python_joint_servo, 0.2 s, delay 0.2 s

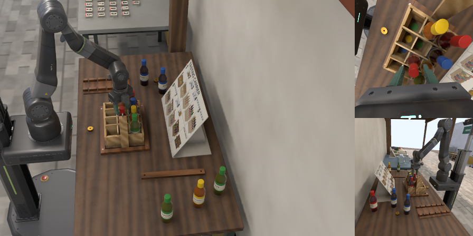R joints -14 25 109 0 46 70, 426 22 166, 0 0 -100, 84 55 0, 50. Torso joints 484. Base. Camera 438 -1366 1500, 13 69 -71, 99 -14 4
arm.servo_j([-0.237, 0.435, 1.903, 0.004, 0.804, 1.223])
arm.gripper.move(0.050)
torso.move(0.484)
base.move(0.000, 0.000, 0.000)

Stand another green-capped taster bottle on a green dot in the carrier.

arm.servo_j([-0.236, 0.381, 1.875, 0.001, 0.885, 1.224])
